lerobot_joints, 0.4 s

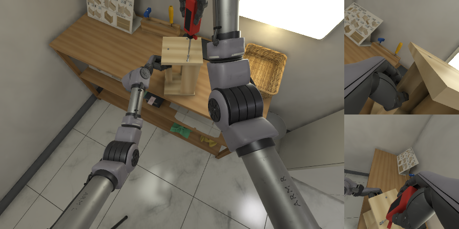R joints 80 -15 56 14 -103 -10, 693 -58 1244, -7 7 -99, 84 55 -2, 35, tips 14 21 124, 23 70 126, 5 72 125, -13 72 122, -32 65 110. L joints 43 -10 54 38 -39 26, 765 20 955, 25 -88 -41, -96 -28 0, 9, tips 15 -35 124, 21 -57 125, 5 -59 125, -12 -62 121, -29 -53 109. Torso joints 455. Base. Head 0 66. Camera 220 0 1545, 41 0 -91, 0 -100 0
{"right_j1.pos": 79.9, "right_j2.pos": -14.7, "right_j3.pos": 56.2, "right_j4.pos": 13.6, "right_j5.pos": -103.3, "right_j6.pos": -10.3, "right_grip.pos": 37, "right_thumb_x.pos": 13.5, "right_thumb_y.pos": 20.7, "right_thumb_z.pos": 123.9, "right_index_x.pos": 22.6, "right_index_y.pos": 70.5, "right_index_z.pos": 125.6, "right_middle_x.pos": 5.0, "right_middle_y.pos": 71.6, "right_middle_z.pos": 125.3, "right_ring_x.pos": -13.1, "right_ring_y.pos": 72.5, "right_ring_z.pos": 121.7, "right_little_x.pos": -31.7, "right_little_y.pos": 64.6, "right_little_z.pos": 109.5, "left_j1.pos": 43.2, "left_j2.pos": -10.3, "left_j3.pos": 54.3, "left_j4.pos": 38.3, "left_j5.pos": -38.7, "left_j6.pos": 26.1, "left_grip.pos": 9, "left_thumb_x.pos": 14.6, "left_thumb_y.pos": -34.6, "left_thumb_z.pos": 123.6, "left_index_x.pos": 21.3, "left_index_y.pos": -57.3, "left_index_z.pos": 125.4, "left_middle_x.pos": 5.0, "left_middle_y.pos": -59.3, "left_middle_z.pos": 125.4, "left_ring_x.pos": -12.1, "left_ring_y.pos": -62.3, "left_ring_z.pos": 121.2, "left_little_x.pos": -29.4, "left_little_y.pos": -53.4, "left_little_z.pos": 109.1, "t1.pos": 454.8, "forward.pos": 0.0, "left.pos": 0.0, "turn_left.pos": 0.0, "pan.pos": 0.0, "tilt.pos": 65.9}

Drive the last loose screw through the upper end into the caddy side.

{"right_j1.pos": 78.3, "right_j2.pos": -14.9, "right_j3.pos": 58.1, "right_j4.pos": 12.7, "right_j5.pos": -103.4, "right_j6.pos": -10.3, "right_grip.pos": 21, "right_thumb_x.pos": 21.4, "right_thumb_y.pos": 68.0, "right_thumb_z.pos": 102.0, "right_index_x.pos": 20.6, "right_index_y.pos": 43.8, "right_index_z.pos": 116.4, "right_middle_x.pos": 5.0, "right_middle_y.pos": 55.3, "right_middle_z.pos": 120.0, "right_ring_x.pos": -13.0, "right_ring_y.pos": 64.1, "right_ring_z.pos": 119.8, "right_little_x.pos": -31.4, "right_little_y.pos": 64.6, "right_little_z.pos": 109.5, "left_j1.pos": 43.2, "left_j2.pos": -10.4, "left_j3.pos": 54.5, "left_j4.pos": 37.8, "left_j5.pos": -38.7, "left_j6.pos": 26.6, "left_grip.pos": 0, "left_thumb_x.pos": 23.1, "left_thumb_y.pos": -77.0, "left_thumb_z.pos": 99.3, "left_index_x.pos": 19.4, "left_index_y.pos": -30.7, "left_index_z.pos": 111.9, "left_middle_x.pos": 5.0, "left_middle_y.pos": -43.7, "left_middle_z.pos": 118.3, "left_ring_x.pos": -12.2, "left_ring_y.pos": -57.3, "left_ring_z.pos": 119.5, "left_little_x.pos": -29.4, "left_little_y.pos": -53.9, "left_little_z.pos": 109.1, "t1.pos": 454.5, "forward.pos": 0.2, "left.pos": 0.0, "turn_left.pos": 0.0, "pan.pos": 0.0, "tilt.pos": 65.9}
